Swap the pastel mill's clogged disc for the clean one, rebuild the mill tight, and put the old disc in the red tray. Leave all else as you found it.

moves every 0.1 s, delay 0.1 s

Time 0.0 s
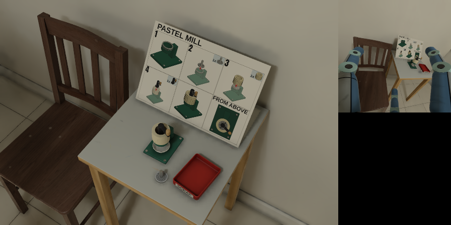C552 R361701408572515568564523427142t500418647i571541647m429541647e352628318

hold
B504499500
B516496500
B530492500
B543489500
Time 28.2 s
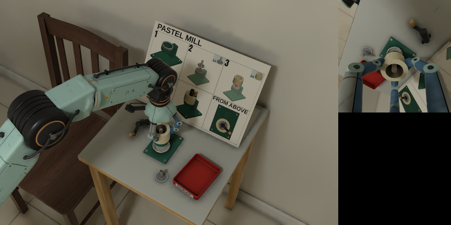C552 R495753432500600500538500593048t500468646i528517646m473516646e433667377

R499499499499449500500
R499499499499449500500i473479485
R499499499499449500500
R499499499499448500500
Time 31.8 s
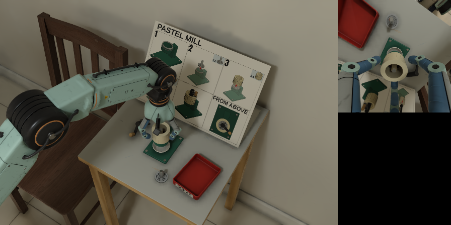C552 R495753432500600500417500556069t500457646i537521647m463521647e432667377

R500500500i496498500m505497500
Rt500505500i496497500m504497500
Rt500505500i496497500m504497500
Ri496497500m505497500
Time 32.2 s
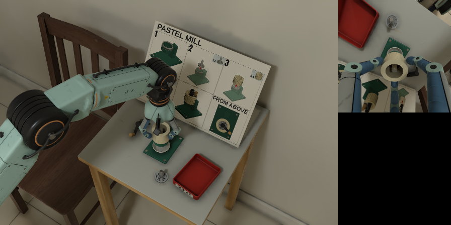C552 R495753432500600500417500556057t500464646i532519647m469518647e432667377

Rt500499500i496498500m505497500
Rt500499500i496498500m500500499
Ri496498500m500500499
Rt500507499i492496498m510495497
Rt500517495i481490492m522488492
Rt500525491i472484485m531482485
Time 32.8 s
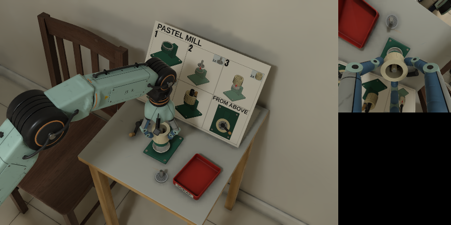C552 R495753432500600500417500556053t500464647i528516647m470517647e432667377

R500500500500494500500t500524490i471483484m531482484
R500499500500476500500m530483484
R500498500500459500500t500523491
R500498500499453500500m531484484
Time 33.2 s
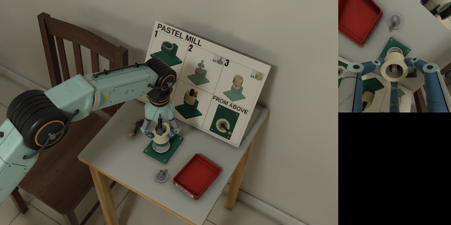C552 R495753432500600500409500542049t500467646i527516646m472515646e432667377

R500497500499453500500
R500497500500452500500
R500497500500458500500
R499497500500476500500
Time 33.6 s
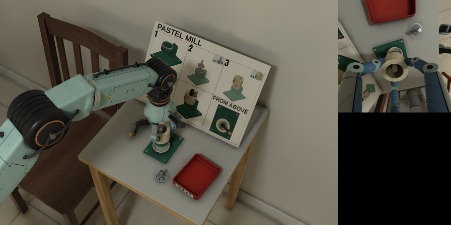C552 R495753432500600500404500471049t500467646i527516646m472516646e432667377

hold
R500500499
hold
hold
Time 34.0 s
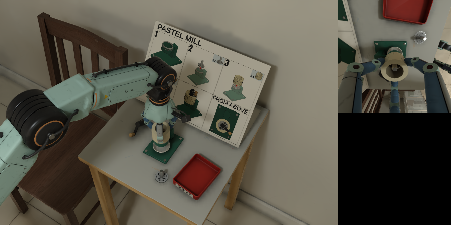C552 R495752432500600500412500452049t500467646i528515646m472516646e432667376

R500488500
R499476500500502500500
R494467499501511499500
R489467497501522498500
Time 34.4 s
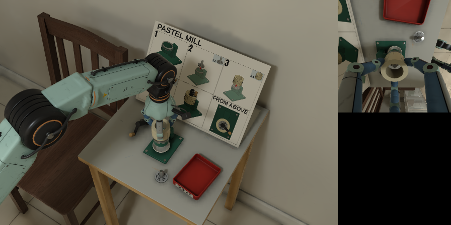C552 R495747432500600500412500453049t500467646i528515646m472516646e431665376

R484476495502533498500
R480490494503541499500
R478502493503544500500m531485484
R479509493502544501500
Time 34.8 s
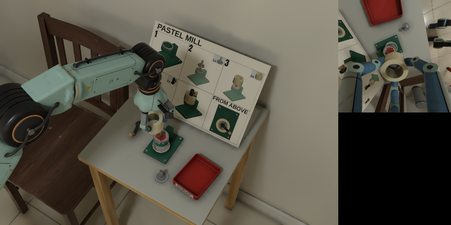C552 R488737430503600503400504498049t500467646i528515646m472516646e424655371

R479513493502544501500
R479516494502543501500i471485485
R478518494503544502500
R479521493502544502500
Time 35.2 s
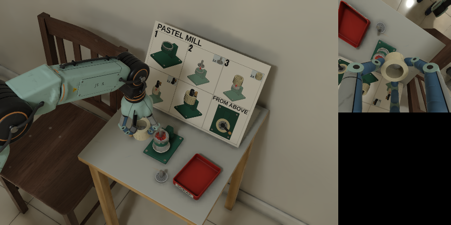C552 R479742427504600503420502560049t500467646i528515646m472516646e419649368

R479524493501544502500
R479530494501543503500
R480538494500541503500
R483543495498536504500
